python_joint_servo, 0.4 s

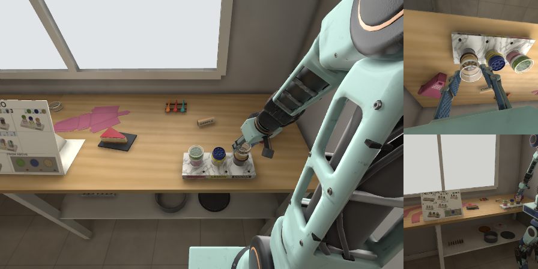R joints 4 9 -7 136 35 20 -62, 437 -22 993, 33 12 -94, -34 94 0, 58. Torso joints 399. Base. Camera -1 135 1534, 67 0 -74, 0 -100 0
arm.servo_j([0.068, 0.164, -0.116, 2.375, 0.616, 0.348, -1.078])
arm.gripper.move(0.058)
torso.move(0.399)
base.move(0.000, 0.000, 0.000)

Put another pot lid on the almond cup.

arm.servo_j([0.131, 0.220, -0.053, 2.393, 0.739, 0.286, -1.210])
arm.gripper.move(0.057)
